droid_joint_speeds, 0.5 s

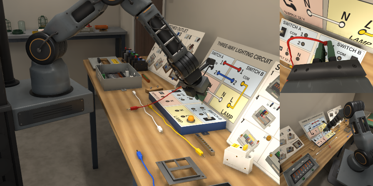R joints 43 45 95 69 35 -112, 537 -303 90, 62 15 -77, 21 -98 -2, 11. Torso joints 564. Base. Camera -266 -1045 492, 54 77 -35, 82 -57 1

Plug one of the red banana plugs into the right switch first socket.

[0.02, 0.02, -0.02, 0.00, 0.01, -0.01, 1.00, 0.000, 0.000, 0.000, 0.000]
